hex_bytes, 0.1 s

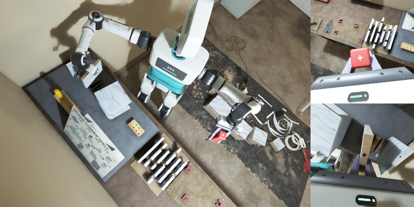R -223 1107 595, 14 96 26, -87 0 49, 17. L 517 945 141, -14 90 -41, -95 0 33, 42. Base. Camera 1317, 17 93 33, 98 -18 0

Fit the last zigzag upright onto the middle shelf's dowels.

7BF7BD70C7A48016DFFF6800800800800800800C07800800800
